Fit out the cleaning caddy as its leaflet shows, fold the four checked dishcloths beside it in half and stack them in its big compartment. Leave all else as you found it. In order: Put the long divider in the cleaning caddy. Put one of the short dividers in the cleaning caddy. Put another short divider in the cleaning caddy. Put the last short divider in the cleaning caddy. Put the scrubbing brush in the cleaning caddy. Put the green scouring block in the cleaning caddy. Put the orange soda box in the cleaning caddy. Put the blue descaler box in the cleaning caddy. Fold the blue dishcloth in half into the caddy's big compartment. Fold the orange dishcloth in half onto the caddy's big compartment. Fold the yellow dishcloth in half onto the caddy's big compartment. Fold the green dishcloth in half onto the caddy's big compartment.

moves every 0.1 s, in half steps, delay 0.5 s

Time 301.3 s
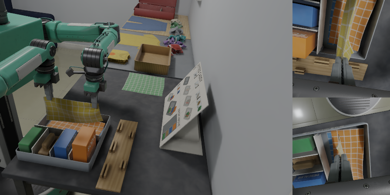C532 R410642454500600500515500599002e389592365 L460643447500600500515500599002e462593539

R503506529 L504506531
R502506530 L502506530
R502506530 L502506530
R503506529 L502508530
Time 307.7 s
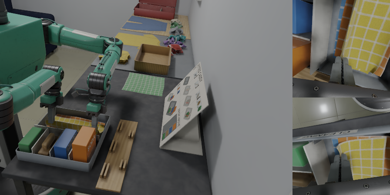C532 R410671449495595470514530594002e403600376 L459672442495595470514530594002e465616551

R498506494497500499500 L497504492
R497506492496500501500 L497506492
R495506493 L497506492497500499500e499502491
R495506493 L498506494496500501500
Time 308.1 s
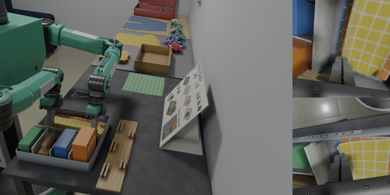C532 R409673447495595468514532594002e403601376 L459674440495595468514532594002e465618550

R497506492497500499500 L498504494
R499504496 L497504495
hold
hold
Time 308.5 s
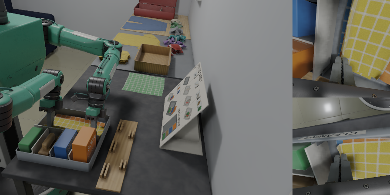C532 R409675445495594466514534593002e402602375 L458676438495594466514534593002e465619549

R498498501
hold
hold
hold
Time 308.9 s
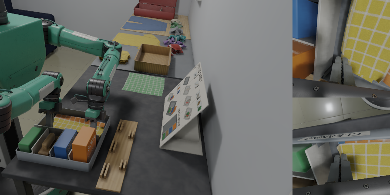C532 R409676444495594465514535593002e402602375 L458677437495594465514535593002e465620548

R499498503 L499498503
R499500506503500501500 L501498504502500499500
R499500506507500500500 L501498509506500498500
R499500506509500499500 L500498510509500499500
R498500508509500499500 L500498510509500499500
R500500510509500499500 L501498512509500499500
R498498508509500499500 L501498512509500499500
R498498508509500499500 L500498510509500499500
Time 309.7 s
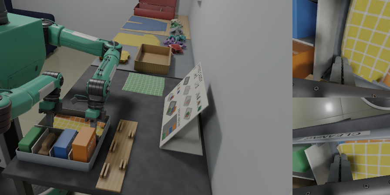C532 R409676444495594467514534593002e401603374 L458677437495594466514534593002e465619548

R499500506506500498500 L498498508508500497500
R498500504504500499500 L500500507506498498500
L499500506
R499498503 L499498503500500500500
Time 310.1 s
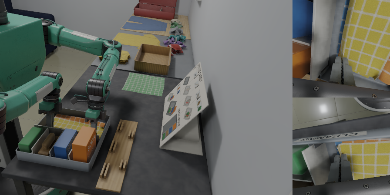C532 R409676446496597474514526595002e398604371 L459677439496596474515526595002e464617546

hold
hold
hold
R498500501 L497498499497500499500
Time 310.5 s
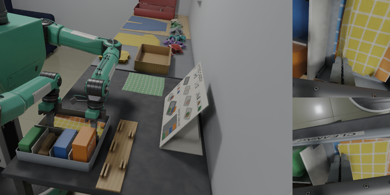C532 R409676446497597478514522596002e397604370 L459677440497598478514522597002e464616545

R498500497497500499500 L498498497496500501500
R497500495493500500500 L497500492491500501500
R497500492493500500500e506488505 L496500488489500502500
R497500492491500501500e507488503 L496500488489500502500
R496498491491500501500e505498504 L496498488488500501500
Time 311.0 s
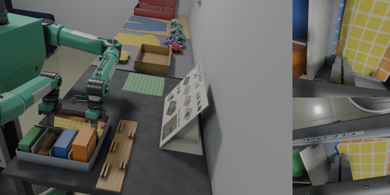C532 R409676446496597478514522596002e397604370 L459677440497597477514523596002e464616545

R498500494e503500505 L496500491491500501500
R499498496496500501500e502500503 L497496492493500500500
Re502502503
R498498501
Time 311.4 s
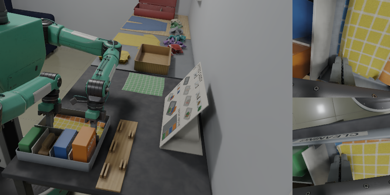C532 R409677444496596472514528595002e398602371 L458677437495595470514530594002e464618546

hold
hold
R499498503500500500510 L498498501500500500510
R499498503500500500505 L497498502500500500505
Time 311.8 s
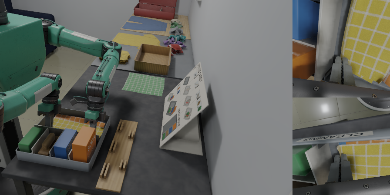C532 R409677443495595470514531594002e398603371 L458677436495594466514534593002e464620547

R498498501500500500497
hold
L499498503500500500505
R499498503
